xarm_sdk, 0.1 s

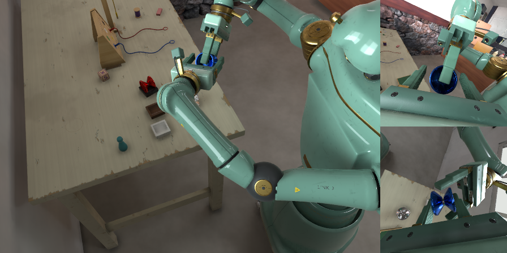R 434 -242 314, 43 58 -69, 45 53 72, 43. L 439 -241 321, -54 -81 -21, -84 53 12, 80. Camera 575 435 926, -6 -59 -80, -98 18 -6
right.set_servo_cartesian([434.2, -241.9, 314.0, 133.9, -1.9, 141.7])
right.set_gripper_position(336)
left.set_servo_cartesian([438.8, -240.8, 321.3, 149.2, -76.1, -92.1])
left.set_gripper_position(620)

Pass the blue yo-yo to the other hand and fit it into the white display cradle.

right.set_servo_cartesian([437.4, -241.9, 311.0, 134.7, -2.1, 141.2])
right.set_gripper_position(230)
left.set_servo_cartesian([454.9, -214.6, 327.9, 149.5, -76.2, -92.5])
